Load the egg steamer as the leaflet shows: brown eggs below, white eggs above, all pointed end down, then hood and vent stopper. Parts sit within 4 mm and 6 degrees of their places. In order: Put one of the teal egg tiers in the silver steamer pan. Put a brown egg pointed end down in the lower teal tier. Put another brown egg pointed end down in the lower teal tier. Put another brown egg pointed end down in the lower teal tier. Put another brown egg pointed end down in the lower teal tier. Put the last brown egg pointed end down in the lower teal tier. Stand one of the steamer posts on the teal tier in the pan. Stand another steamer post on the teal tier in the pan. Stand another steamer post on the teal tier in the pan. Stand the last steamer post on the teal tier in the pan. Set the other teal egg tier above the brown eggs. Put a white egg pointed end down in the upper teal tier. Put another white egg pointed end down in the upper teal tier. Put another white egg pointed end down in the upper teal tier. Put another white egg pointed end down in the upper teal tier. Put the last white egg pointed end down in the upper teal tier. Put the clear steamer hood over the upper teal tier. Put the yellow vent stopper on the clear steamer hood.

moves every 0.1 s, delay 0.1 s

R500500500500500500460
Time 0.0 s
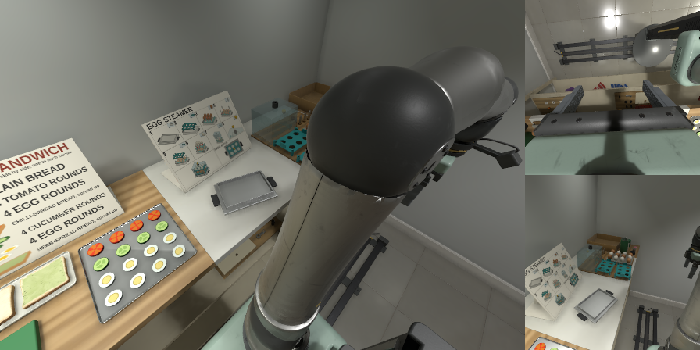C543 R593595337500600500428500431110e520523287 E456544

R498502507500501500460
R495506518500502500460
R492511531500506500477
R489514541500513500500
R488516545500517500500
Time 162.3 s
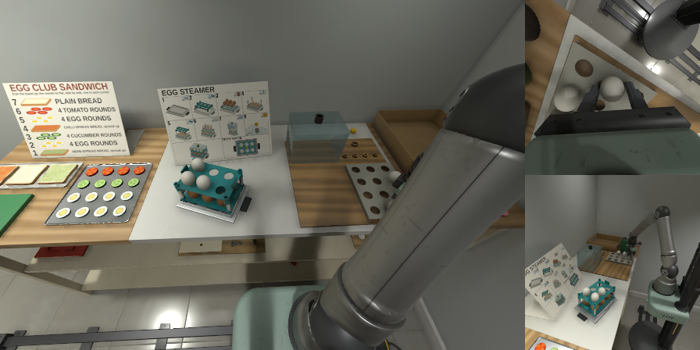C549 R609647342501600500423500437051e559529294 E498549

R500500500
hold
R500499500
R500490500
R497479500
R486474502
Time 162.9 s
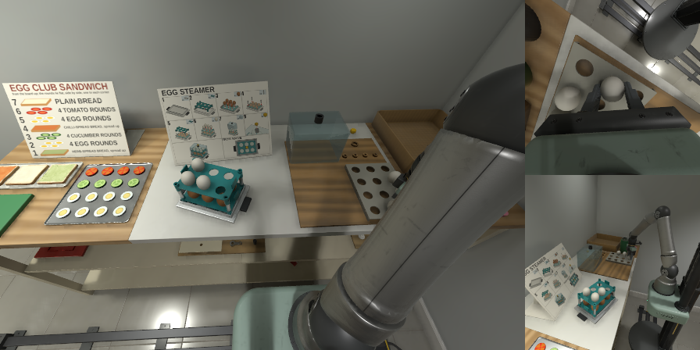C549 R609644342501600500423500437042e557527292 E498549

R473476505
R461479507
R453483508500501501500
R448486509
R448488509
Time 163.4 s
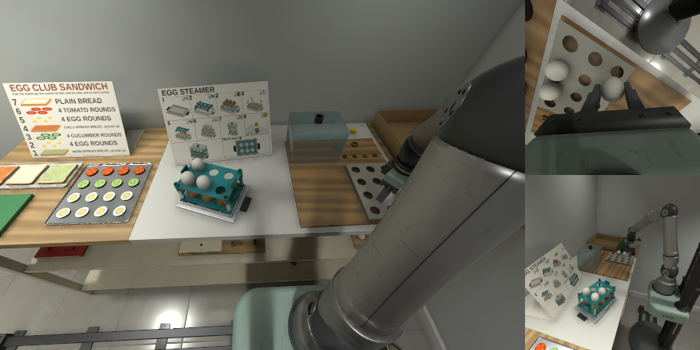C549 R589632345500600500422500437042e546522282 E498549

R448489509500501500500
R448490509
R447491509
R447492509500501501500
R448493509
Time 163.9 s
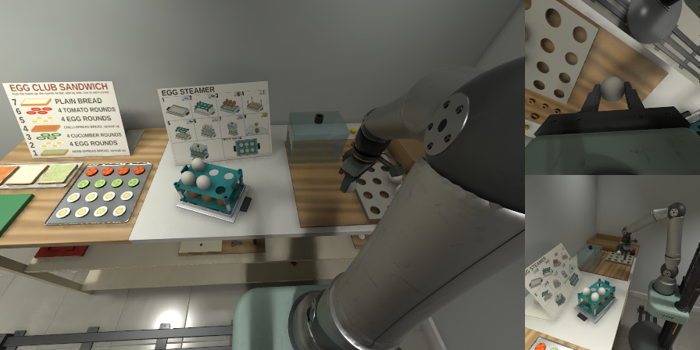C549 R560627350501600500421501438042e538520276 E498549

R447493509
R447493510500501500500
R447493510
R447494509500501501500
R448494509
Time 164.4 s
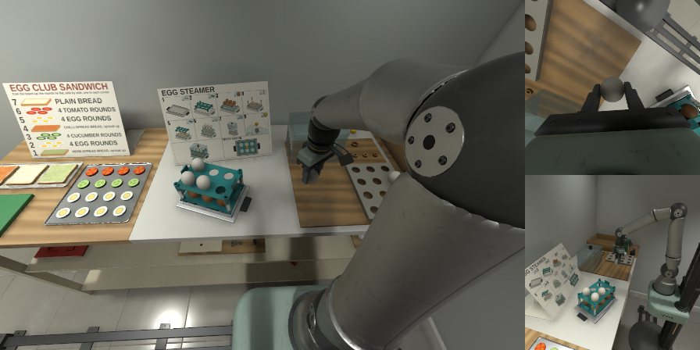C549 R530623355501600500420501440042e534521277 E498549

R448494509
R447494509500501500500
R447494509
R447495509
R447495510500501501500
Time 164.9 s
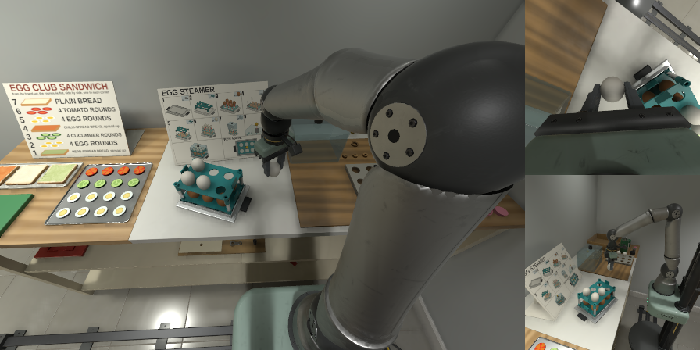C549 R501619360501600500419501441042e529522285 E498549

R447495509
R447496509
R447497509500501500500
R447499509
R449501509
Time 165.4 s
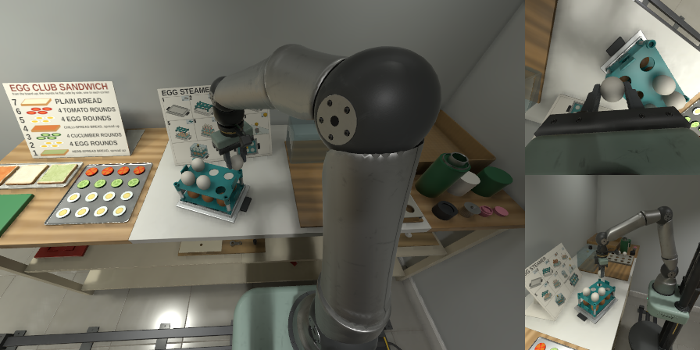C549 R471617366501600500418500443042e519528298 E498549

R461504506
R475506504
R488504502
hold
hold
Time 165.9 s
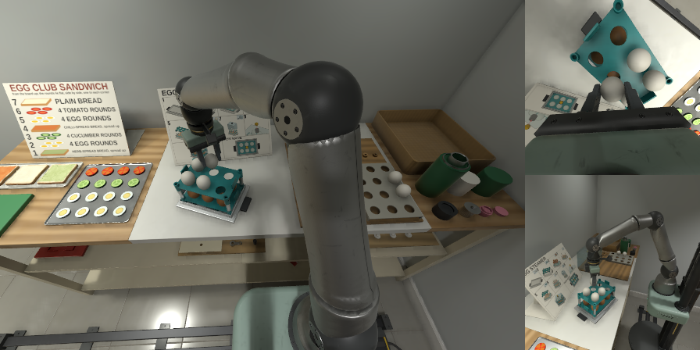C549 R456619368501600500418500443042e513532304 E498549

R501500500
hold
hold
hold
R500507500
R500514499
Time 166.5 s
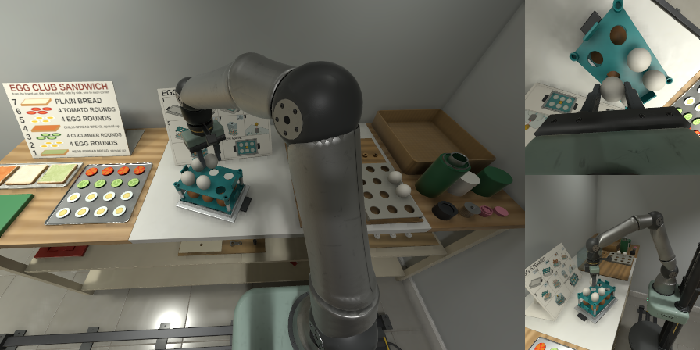C549 R456621368500600500418500443042e513533305 E498549

R500515499
R500514500
R500512500
R500508500
R500503500
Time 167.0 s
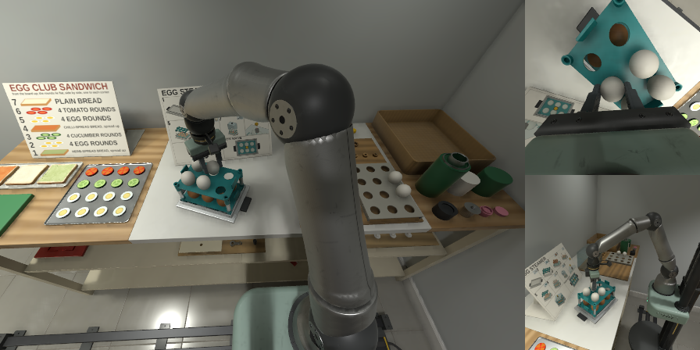C549 R456628368500600500418500443042e512534307 E498549

R500501500
hold
hold
R500500500500500500510
R500500500500500500509
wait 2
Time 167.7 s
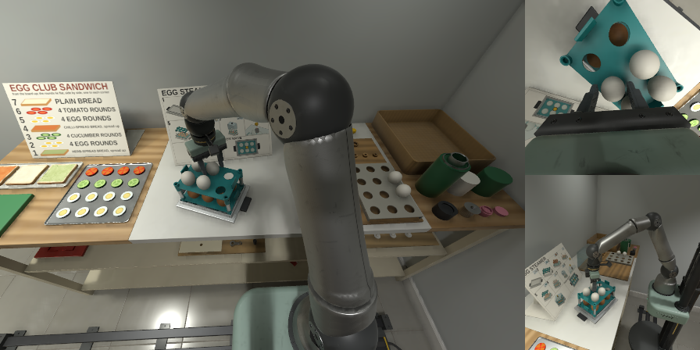C549 R456628368500600500418500443051e512534307 E498549

R500494500
R501483500
R507474500
R519472500
R533476501
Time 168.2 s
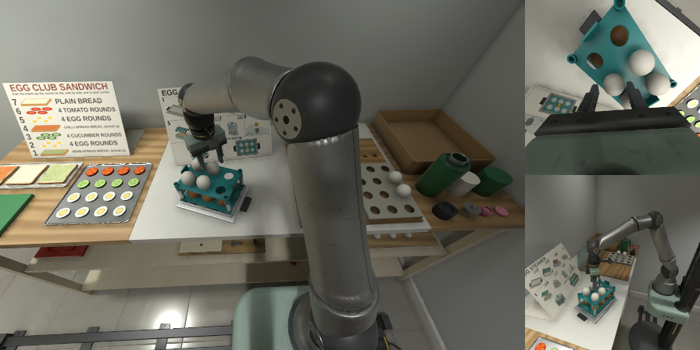C549 R458620368500600500418500443051e515531302 E498549

R545484502
R551491502500499500500
R554496502
R554499502
R554501502499499500500
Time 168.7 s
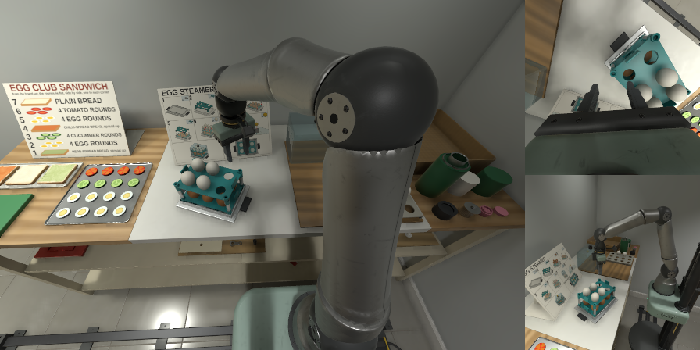C549 R485613369500600500419500442051e526525293 E498549

R554503501
R554504502
R554504502
R555505502500499499500
R554506502
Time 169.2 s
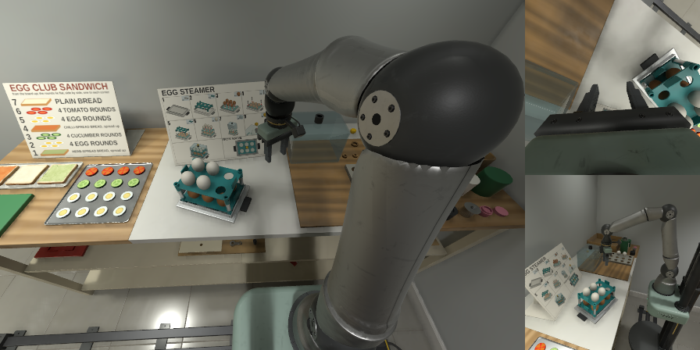C549 R515615370500600500419499441051e533523288 E498549

R553507502501499500500
R553507502
R553507501
R554508502500499499500
R554508502
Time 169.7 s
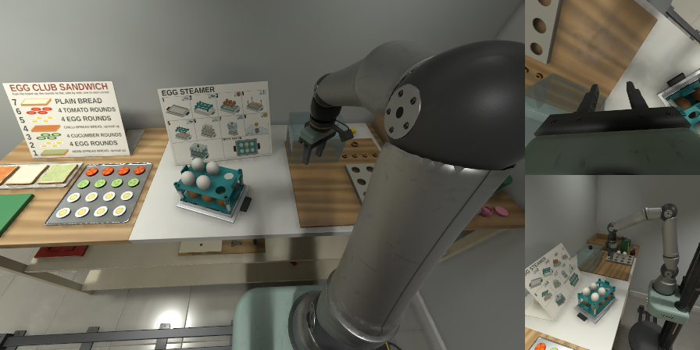C549 R545619371500600500420500440051e539523289 E498549

R553508502
R553509501500499500500
R553509501
R553509502
R553509502500499499500
